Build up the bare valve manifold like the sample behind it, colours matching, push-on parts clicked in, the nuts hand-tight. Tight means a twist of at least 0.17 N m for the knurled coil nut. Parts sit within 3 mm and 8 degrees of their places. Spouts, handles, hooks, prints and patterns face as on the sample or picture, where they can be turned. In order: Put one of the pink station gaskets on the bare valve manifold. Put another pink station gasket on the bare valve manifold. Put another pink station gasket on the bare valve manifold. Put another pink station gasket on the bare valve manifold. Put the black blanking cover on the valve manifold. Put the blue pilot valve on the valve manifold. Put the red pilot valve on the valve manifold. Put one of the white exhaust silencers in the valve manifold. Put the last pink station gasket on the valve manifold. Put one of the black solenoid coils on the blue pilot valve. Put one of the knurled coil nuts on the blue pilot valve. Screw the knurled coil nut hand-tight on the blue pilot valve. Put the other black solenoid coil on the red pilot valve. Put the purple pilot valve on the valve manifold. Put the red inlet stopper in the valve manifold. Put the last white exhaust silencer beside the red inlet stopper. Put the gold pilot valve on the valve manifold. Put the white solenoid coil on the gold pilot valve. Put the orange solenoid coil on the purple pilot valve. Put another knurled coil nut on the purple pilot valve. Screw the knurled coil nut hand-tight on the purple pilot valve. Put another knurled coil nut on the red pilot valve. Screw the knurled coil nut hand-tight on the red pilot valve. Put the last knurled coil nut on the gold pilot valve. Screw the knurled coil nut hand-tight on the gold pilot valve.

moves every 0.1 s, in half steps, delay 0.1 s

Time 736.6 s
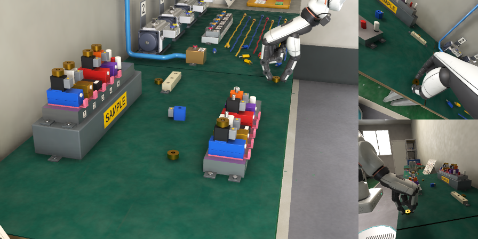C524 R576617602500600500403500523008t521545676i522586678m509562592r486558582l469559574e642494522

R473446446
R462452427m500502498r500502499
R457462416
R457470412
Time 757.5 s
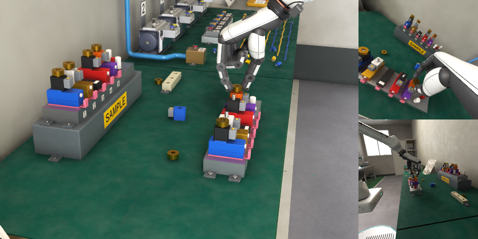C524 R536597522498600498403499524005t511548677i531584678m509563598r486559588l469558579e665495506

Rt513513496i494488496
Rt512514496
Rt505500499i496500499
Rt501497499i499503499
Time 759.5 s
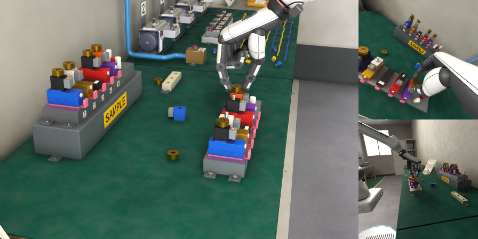C524 R536597522498600498403499524006t514547677i530585678m509563598r486559588l469558579e665495506

Rt511513496i496487496
Ri498487496
Rt503498499i498502499
Rt501495500i499505500
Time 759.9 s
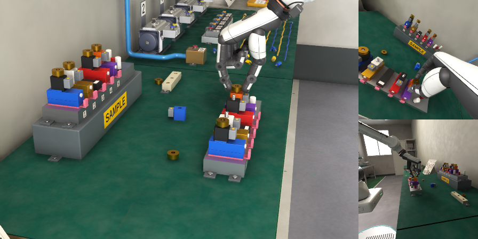C524 R536597522498600498403499524009t522545677i523587678m509563598r486559588l469558579e665495506

Rt499496500i501504500
Rt493498500i507502500
R501500502t486503500i513497500
Rt483507500i515493500
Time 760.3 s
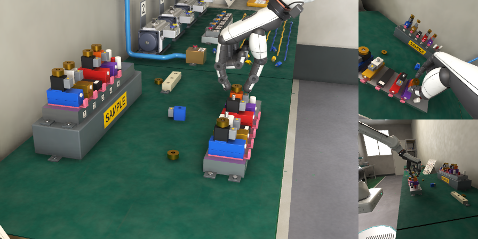C524 R536597522498600498403499524015t518541677i527591678m509563598r486559588l469558579e665495506

Rt487509500i511492500
Rt497510499i504491499
Rt506512498i496488497
Rt510513498i493486496
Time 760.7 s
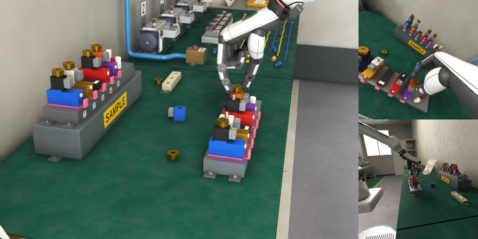C524 R536597522498600498403499524000t504551676i540581678m509563598r486559588l469558579e665495506

Rt511508499i494490497
Rt512507499i495491497
Rt513507499i495492497
Rt513508498i494491496
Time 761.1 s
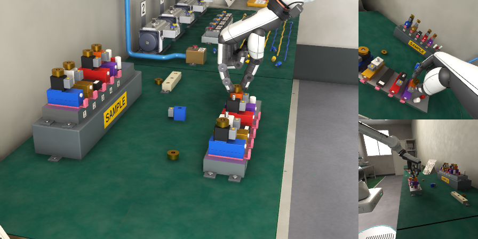C524 R536597522498600498403499524000t507551676i536581678m509563598r486559588l469558579e665495506

Rt514509497i493491496
Rt514510496i492490495
Rt514511496i493489495
Rt512513496i494487495
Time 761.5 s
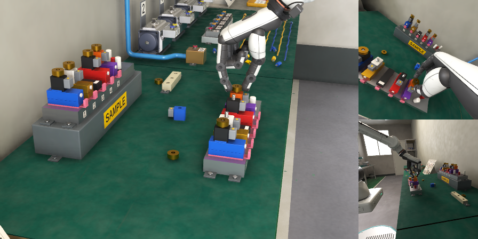C524 R536597522498600498403499524008t515546677i528586679m509563598r486559588l469558579e665495506

Rt509514496i497486496
Rt502499500i497500500
Rt500496500i500503500
Rt499495500i501504500
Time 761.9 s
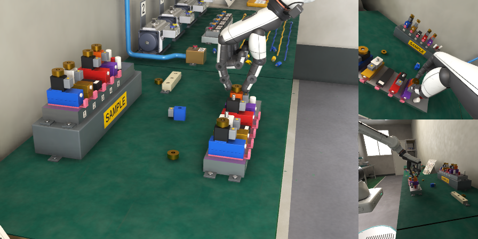C524 R536597522498600498403499524010t523545677i522588678m509563598r486559588l469558579e665495506

Rt495497499i505503499
Rt488501500i510499500
Rt483506500i515495500
Rt484508500i514492500
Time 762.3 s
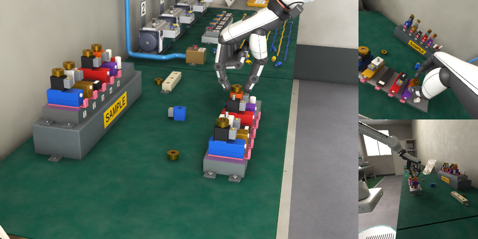C524 R536597522498600498403499524014t515542677i530590678m509563598r486559588l469558579e665495506

Rt493509499i507491499
Rt503511499i499489498
Rt510513499i494487497
Rt512509500i494490498
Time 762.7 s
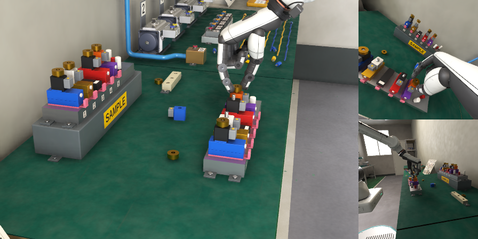C524 R536597522498600498403499524000t505552676i539579677m509563598r486559588l469558579e665495506

R500500500t511507499
Rt511507498i494492496
Rt512508498i494492496
Rt512509497i493492495
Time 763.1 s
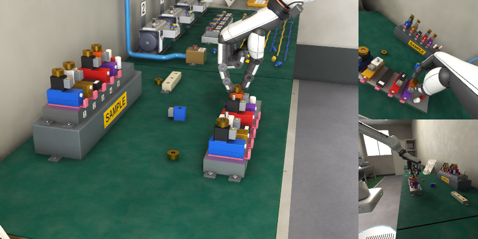C524 R536597522498600498403499524000t508551677i536580678m509563598r486559588l469558579e665495506

Rt513510497i493491496
Rt513511496i493490496
Rt512512496i494488496
Rt511513496i496487496
